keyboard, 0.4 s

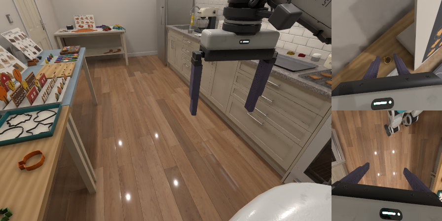R 134 214 326, 0 100 0, -99 0 -10, 128. L -723 445 -569, -42 90 11, 26 0 97, 50. Base. Head -40 34. Camera 537, 0 57 82, 100 0 0

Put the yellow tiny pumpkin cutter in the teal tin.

L> f30
